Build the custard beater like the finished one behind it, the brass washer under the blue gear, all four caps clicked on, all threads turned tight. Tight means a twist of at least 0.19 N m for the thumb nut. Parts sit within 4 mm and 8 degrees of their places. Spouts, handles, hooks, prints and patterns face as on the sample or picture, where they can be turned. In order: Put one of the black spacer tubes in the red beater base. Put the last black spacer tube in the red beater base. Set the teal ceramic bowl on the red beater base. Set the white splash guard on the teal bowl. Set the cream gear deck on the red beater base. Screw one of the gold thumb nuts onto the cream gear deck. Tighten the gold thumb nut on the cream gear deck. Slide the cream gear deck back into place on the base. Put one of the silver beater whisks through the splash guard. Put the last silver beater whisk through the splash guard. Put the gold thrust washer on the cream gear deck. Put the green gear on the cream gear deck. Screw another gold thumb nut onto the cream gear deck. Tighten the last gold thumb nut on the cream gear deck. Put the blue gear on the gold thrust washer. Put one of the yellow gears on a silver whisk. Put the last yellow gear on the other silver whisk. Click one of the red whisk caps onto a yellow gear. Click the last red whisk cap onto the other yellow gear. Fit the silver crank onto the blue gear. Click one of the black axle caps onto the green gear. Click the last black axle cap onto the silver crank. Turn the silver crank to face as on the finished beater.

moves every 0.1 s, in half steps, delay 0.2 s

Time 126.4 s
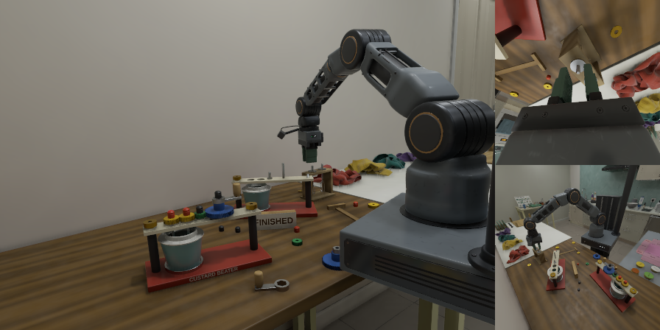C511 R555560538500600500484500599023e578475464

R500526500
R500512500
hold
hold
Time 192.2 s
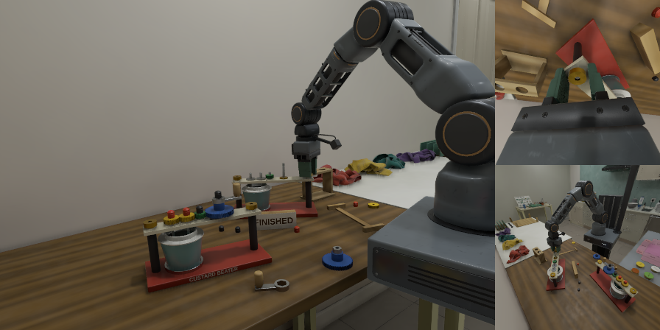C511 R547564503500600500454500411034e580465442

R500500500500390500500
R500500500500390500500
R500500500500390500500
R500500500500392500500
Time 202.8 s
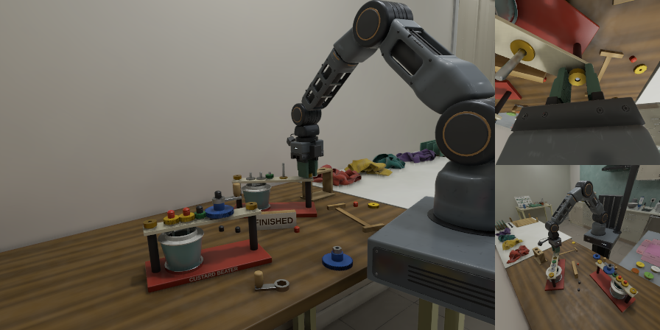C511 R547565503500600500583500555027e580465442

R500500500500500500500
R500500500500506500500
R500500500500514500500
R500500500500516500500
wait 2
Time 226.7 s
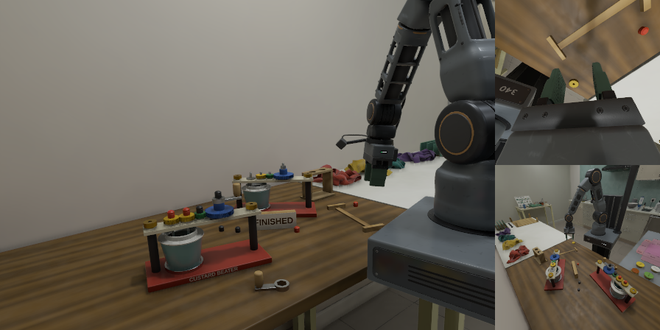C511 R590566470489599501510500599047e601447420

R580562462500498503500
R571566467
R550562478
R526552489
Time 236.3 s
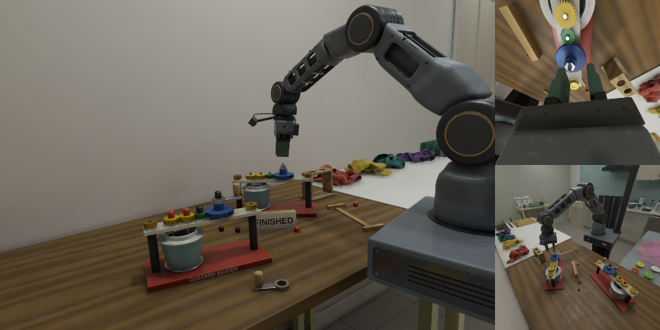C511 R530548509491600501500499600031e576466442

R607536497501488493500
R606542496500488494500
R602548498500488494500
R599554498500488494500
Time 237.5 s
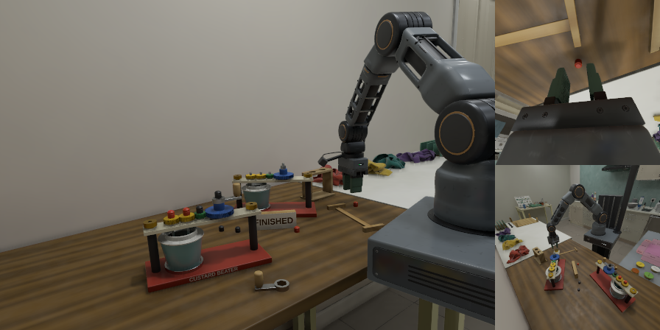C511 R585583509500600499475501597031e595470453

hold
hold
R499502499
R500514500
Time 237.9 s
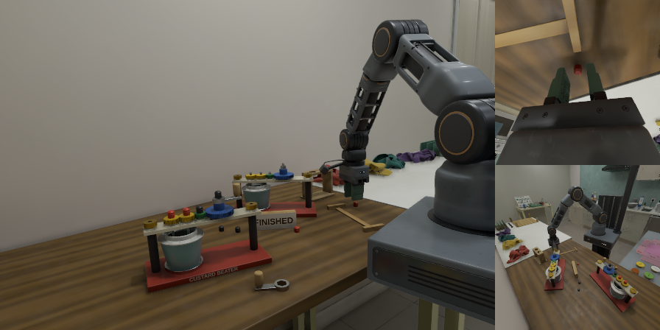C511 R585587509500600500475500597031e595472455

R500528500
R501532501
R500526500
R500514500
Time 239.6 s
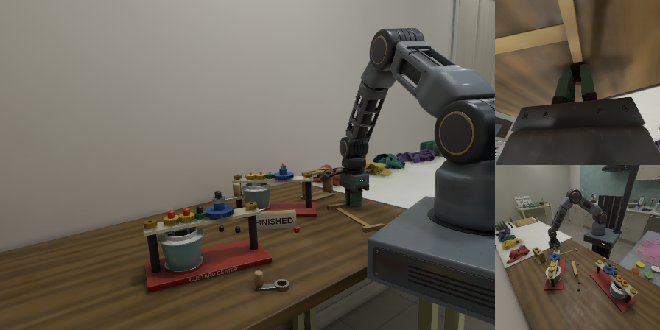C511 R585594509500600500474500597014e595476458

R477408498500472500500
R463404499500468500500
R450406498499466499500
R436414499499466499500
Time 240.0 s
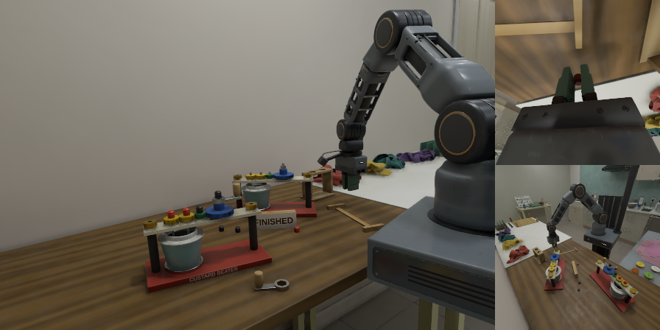C511 R582577509500600500458500591014e595468451

R428422499499466501500
R419432500499466501500
R412438499500466500500
R405446498500466500500
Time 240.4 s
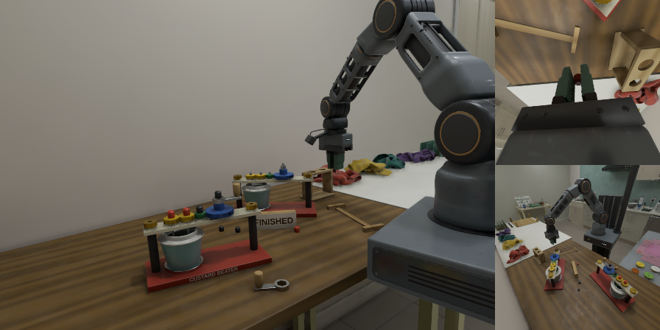C511 R568559508500600500437500578014e591461443

R402454498500466500500
R399464498499466501500
R397472498499466501500
R395482497500466500500
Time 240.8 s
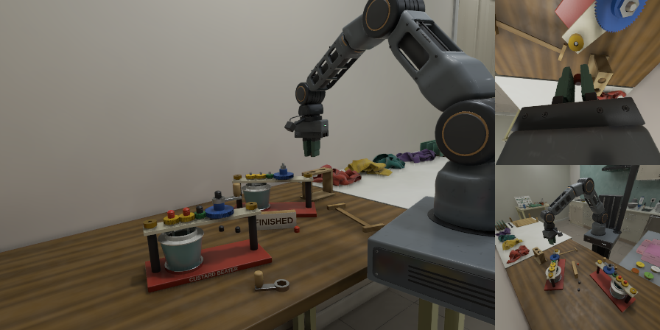C511 R548548508501600500420501560014e584461439

R394490498500466500500
R394502498501466501500
R397518498500468503500
R413538497499470501500
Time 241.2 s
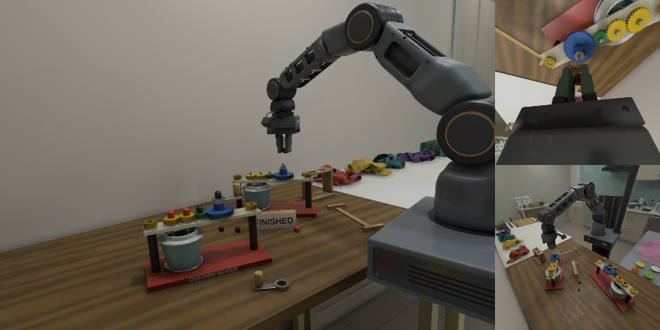C511 R526545507501600500407501538014e574467441

R433552499500472500500
R462554501501480501500
R486542501501488501500
R499524499
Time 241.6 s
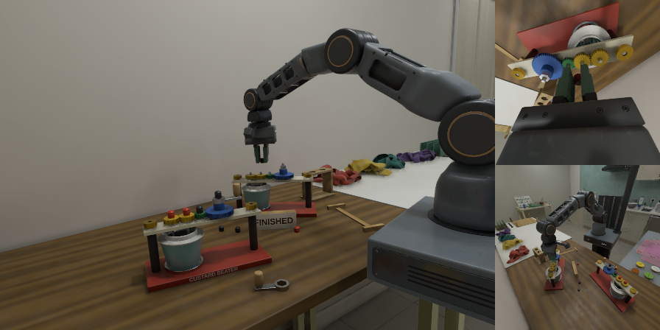C511 R509553506501600500401501517014e563478444

R500508500
hold
hold
hold
R501504501
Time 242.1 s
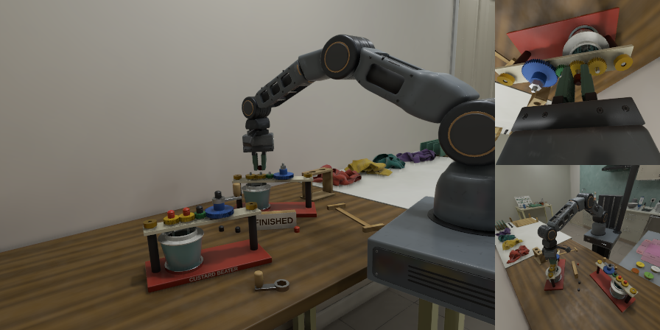C511 R508558506500600500401500513014e561481445

R500510500
R500512500
R500512500
R500510500
hold
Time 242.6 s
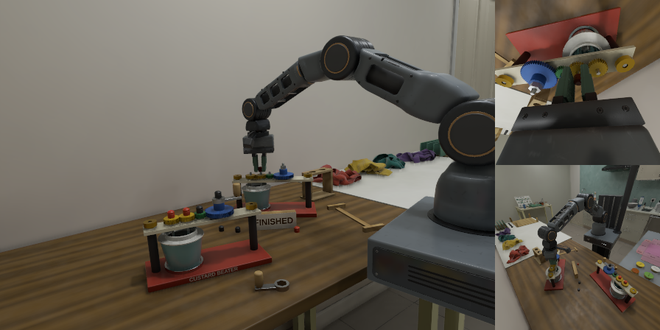C511 R508559506500600500401500514014e561482446

R500502500
hold
hold
R500508500
R500514500
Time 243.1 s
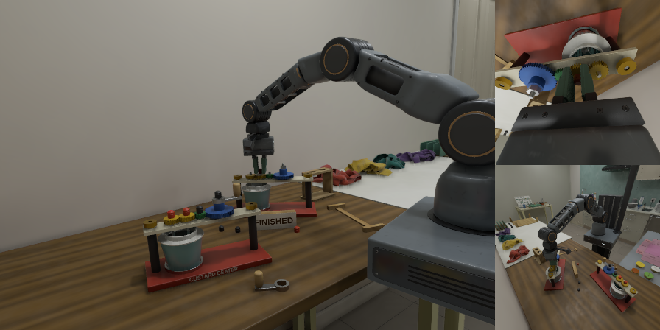C511 R508560506500600500401500514014e561482446

R500518500
R500520500
R500522500
hold
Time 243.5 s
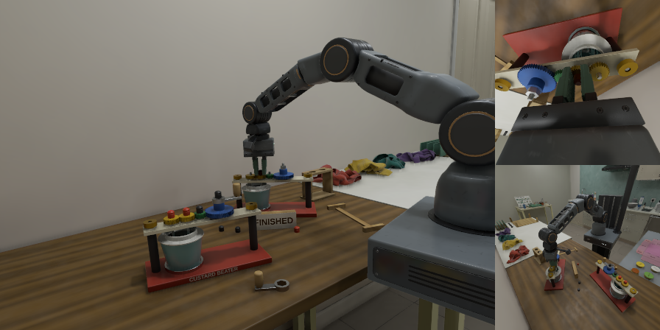C511 R508561506500600500401500514014e561483446

hold
R500510500
R500502500
R500500500
hold
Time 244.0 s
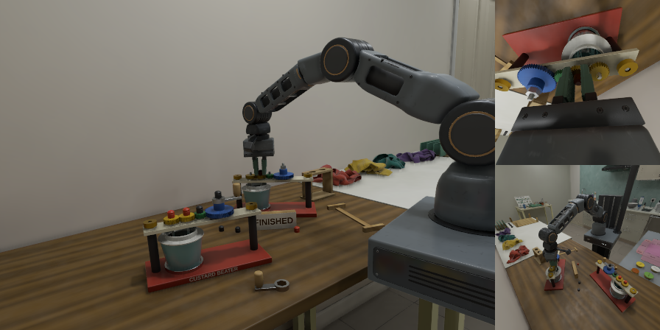C511 R508561506500600500401500514014e561483446

hold
R500500500500500500510
R500500500500500500509
hold
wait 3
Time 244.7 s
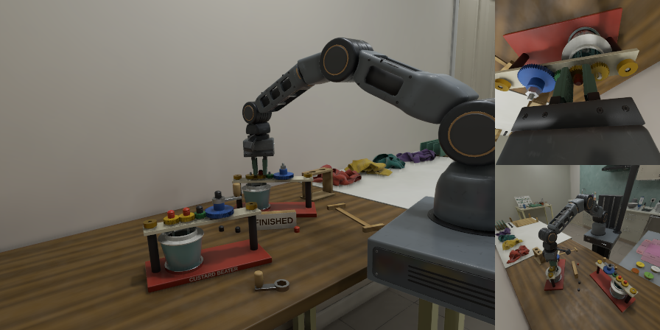C511 R508561506500600500401500514024e561482446

R501488499
R501468499
R508460485500498500508
R518470462
R529490438500498500500
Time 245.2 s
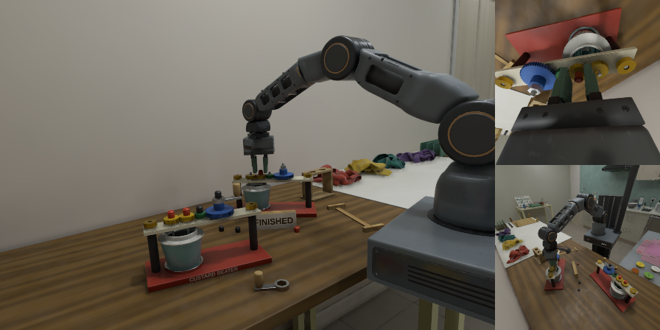C511 R509559506500600500401500514023e561481445

R537510420500498500500
R541526413
R542538411499496499500
R542546414
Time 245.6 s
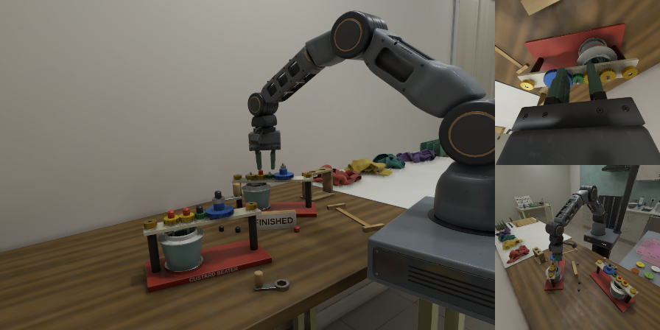C511 R514556494500600500401500512031e566469438

R540552417
R536558422500498500500
R534566426500496500500
R531570436
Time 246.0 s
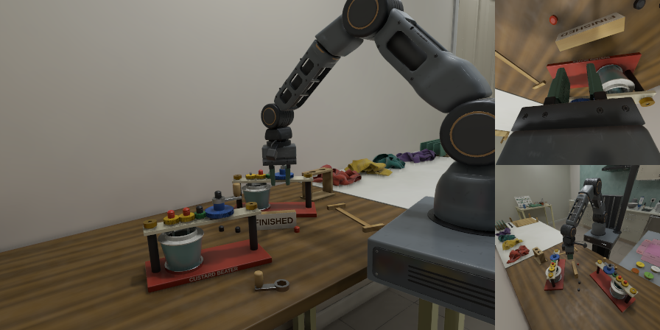C511 R523565476500600500401500510031e570461430

R524572452500498500500
R516566471500498500500
R508554485
R503534494
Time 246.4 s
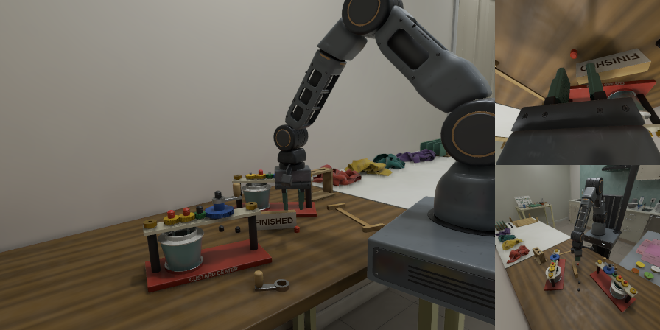C511 R530579463500600501400500508031e568462429

hold
R500504500
R499500501
hold
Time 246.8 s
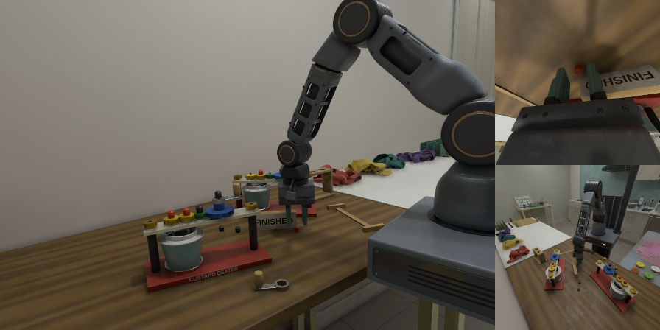C511 R531587461500600500400500508031e565465431

R500506500
R501522501
R500532503
R500530500
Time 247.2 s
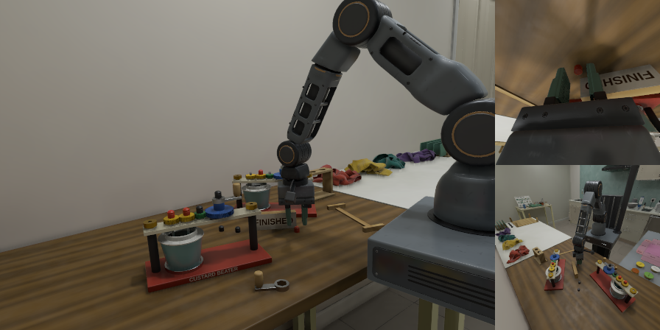C511 R531588461500600500400500508031e564466431

R500520500
R500510500
hold
hold
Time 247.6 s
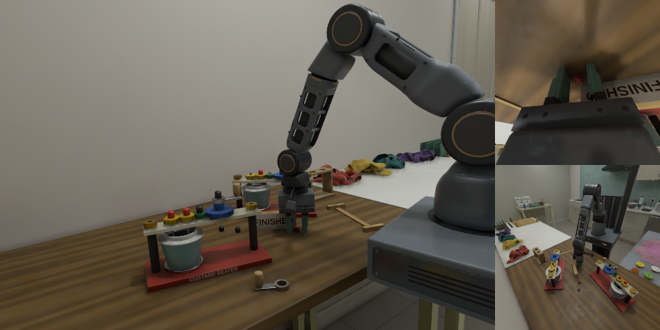C511 R531594461500600500400500508031e562469434

R500500500500498500476
hold
hold
hold
hold
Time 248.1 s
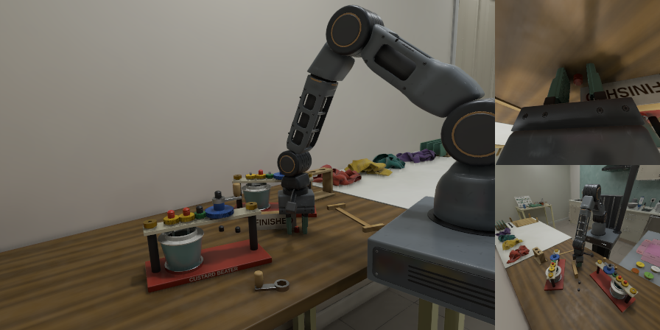C511 R531594461500600500400500507031e562470434

hold
hold
hold
hold
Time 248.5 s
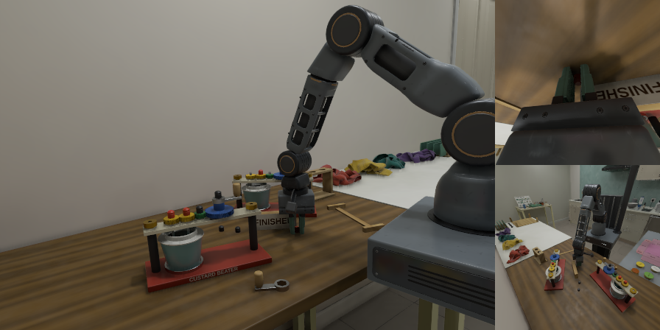C511 R531594461500600500400500507014e562470434

hold
R500472500500508500500
R499442501500516500500
R496414504500526500500
R492402512499534499500
R486394522500538500500
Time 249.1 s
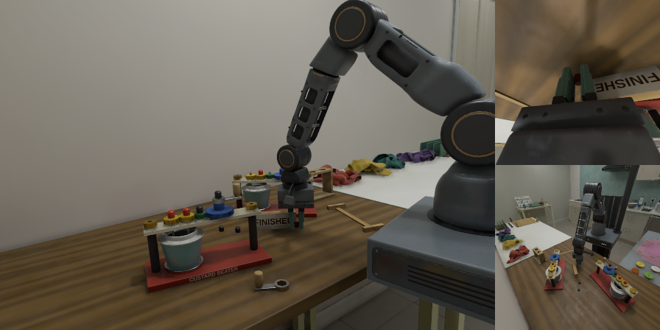C511 R531588461500600501401500512014e564466432

R480398531500540500500
R471402544500540500500
R463412556499540499500
R457426569500540500500
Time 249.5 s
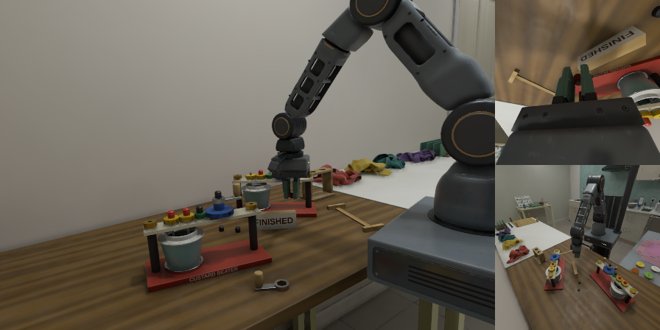C511 R528567465500600500407500538014e572457425

R452440578500540500500
R443456586500540500500
R439472591500540500500
R438492592501540501500
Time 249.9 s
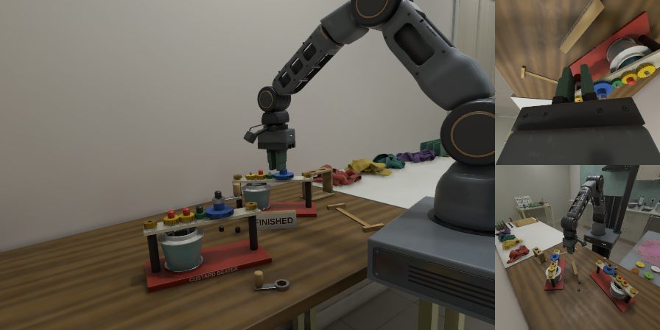C511 R519551479501600500422501563014e572459428

R441508592501540501500
R443528586501538501500
R451542575501534501500
R468548547501526501500
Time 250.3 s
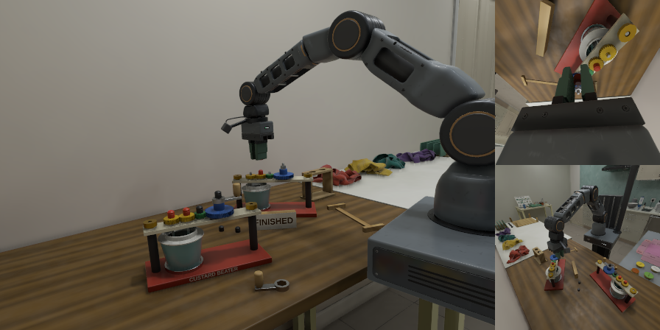C511 R506547498501600500444501583014e562474440

R486544522500516500500
R495528506
R499512501
R500502500501500501500
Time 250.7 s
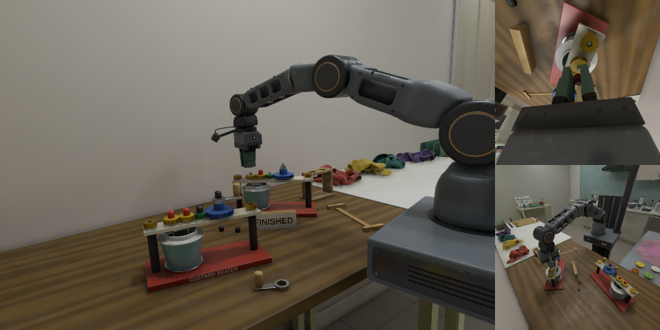C511 R499556508501600500461501592014e556492448

hold
hold
R500502500
R500506500
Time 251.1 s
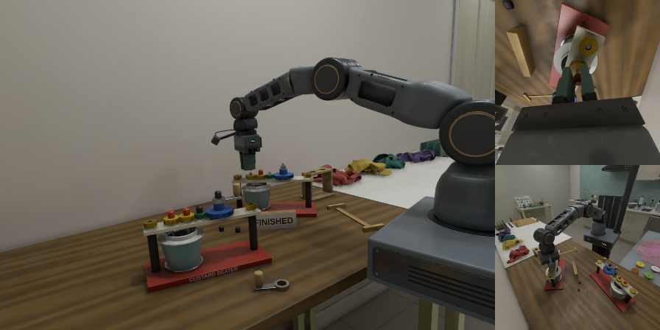C511 R499558509500600500462500592014e556492448

R500508500
R500510500
R500512500
R500512500
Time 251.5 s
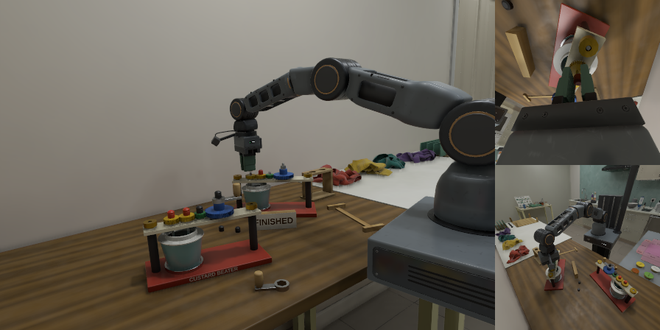C511 R499559509500600500462500592014e556493448

hold
hold
hold
R500508500
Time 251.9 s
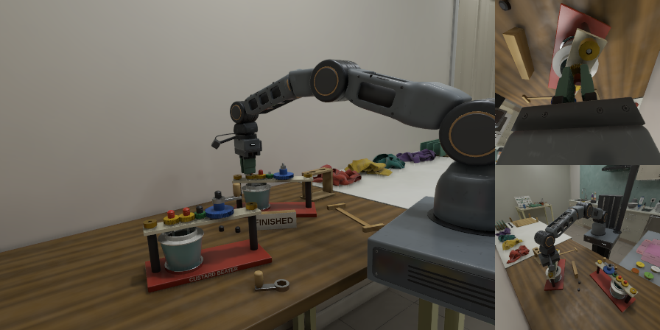C511 R499561509500600500462500592014e555493448

R500514500
R500518500
R500524500
hold
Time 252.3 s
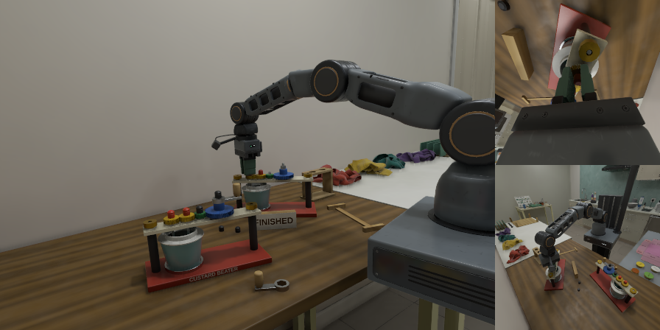C511 R499561509500600500462500592014e555494448

R500524500
hold
hold
R500512500
R500502500
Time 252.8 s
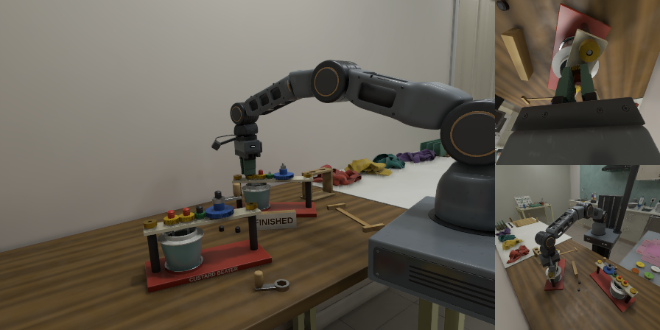C511 R499562509500600501462499592014e555494448

R500500500
hold
hold
R500500500500500500510
R500500500500500500509
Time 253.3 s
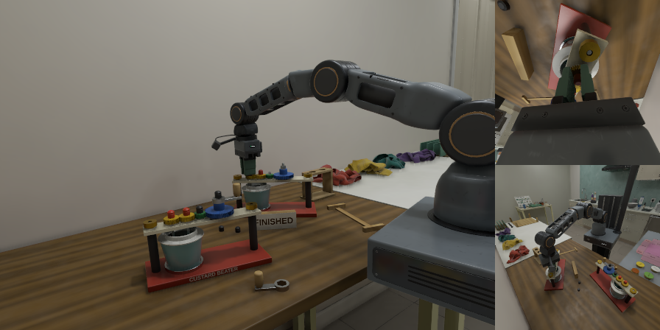C511 R499562509500600500462500592014e555494448

hold
hold
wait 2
R500488500
R501466499
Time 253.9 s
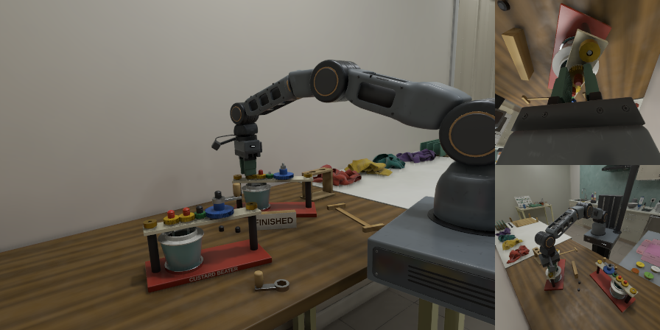C511 R499562508500600500462500592023e555494448

R502450480500504500523
R506450449500506500500
R509458422500508500500
R512470403500508500500
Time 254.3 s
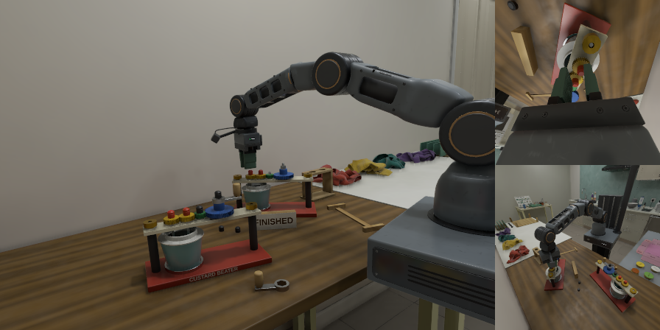C511 R499554506500600500464500593023e556490447

R513482393499508499500
R513490390499508499500
R513496390500510500500
R513502390500510500500
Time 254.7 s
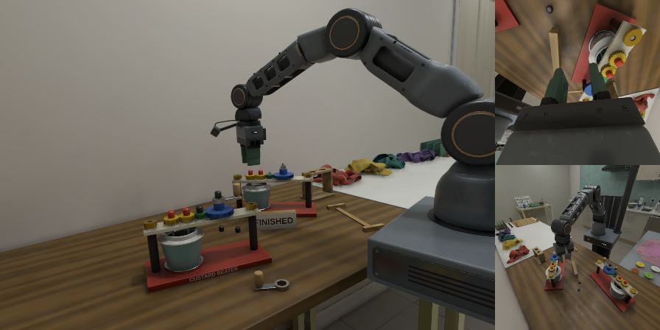C511 R502549485500600500469500595043e561471435

R513504390499508499500
R512508392499508499500
R512512392497510500500
R513514390497510500500
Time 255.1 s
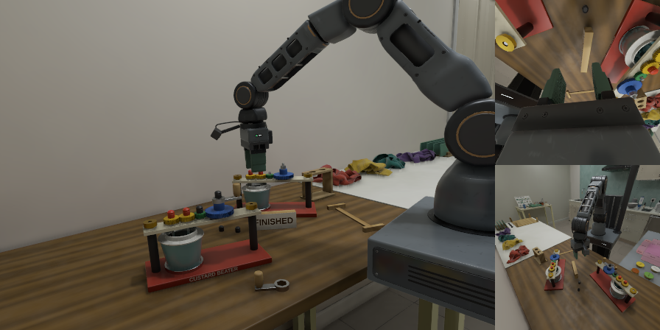C511 R505549462501600501475500597046e566459422

R514518392500508500500
R513520393500508500500
R512524395499510499500
R512530395499510499500
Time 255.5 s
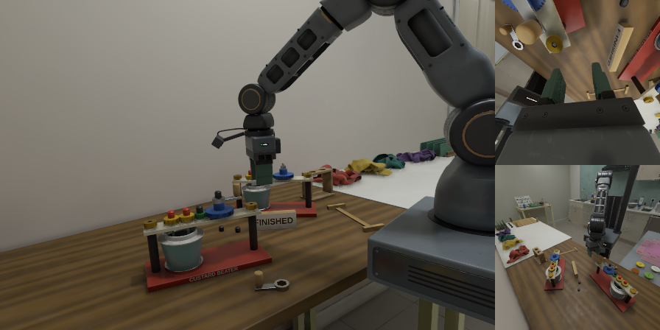C511 R508552439500600501482499598046e570453412

R512536397499508501500
R510540399499508501500
R511548405499508499500
R510558409499510499500
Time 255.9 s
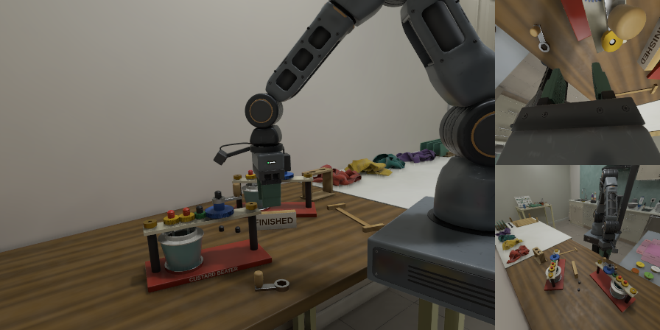C511 R511559417500600501489499599046e572451404

R509568422499510501500
R505576440499508501500
R504572463499506499500
R501558484
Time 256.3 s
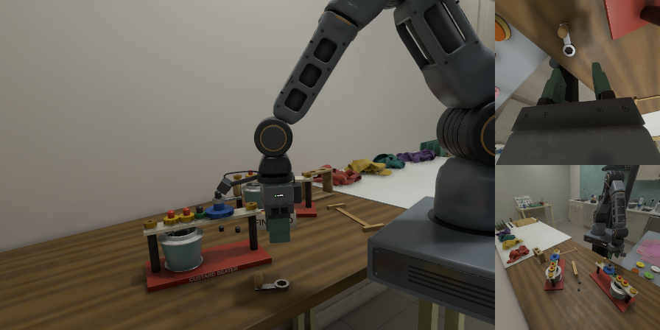C511 R513571400500600500495500600046e566453397

R501536496499502501500
R500516500
hold
hold
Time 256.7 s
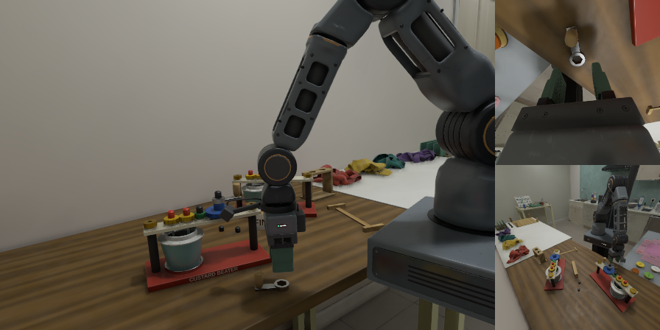C511 R514582396500600500498500600046e558459396

R500500500
R500508500
R500524500
R500538500
R500544500
